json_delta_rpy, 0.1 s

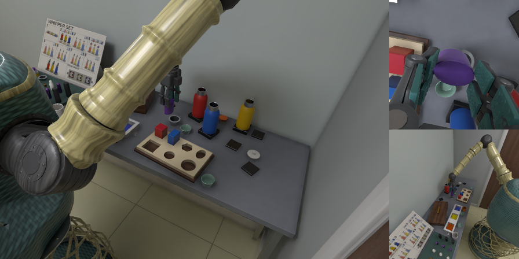R 673 -125 145, 2 1 -100, 99 -11 2, 50. Base. Camera -137 -627 765, 71 32 -63, 48 -87 10

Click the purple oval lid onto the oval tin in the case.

{"arm": {"position": {"x": -9.8, "y": -20.8, "z": 5.9}, "rotation": {"roll": -0.1, "pitch": 0.0, "yaw": 0.4}, "grip": 0.35}}
